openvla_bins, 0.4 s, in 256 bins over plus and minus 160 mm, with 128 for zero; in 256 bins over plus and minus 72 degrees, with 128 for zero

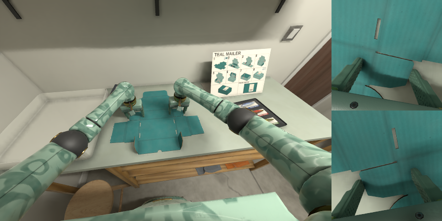R 71 10 702, -4 62 78, -99 6 -10, 82. L -185 33 683, 2 62 79, -99 10 -5, 81. Base. Head -6 49. Camera 549, 0 -66 -75

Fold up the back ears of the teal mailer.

125 120 119 129 133 124 185 131 119 119 128 123 132 185 128 128 128 128 128
